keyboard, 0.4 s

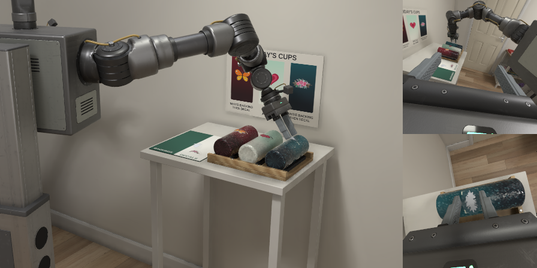R 305 534 1642, 47 82 -32, -56 0 -83, 37. L -455 297 1879, 88 7 -47, -47 -2 -88, 110. Base. Camera 640, 0 31 95, 100 -1 0

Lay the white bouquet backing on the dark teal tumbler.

R> d1 s1 x3
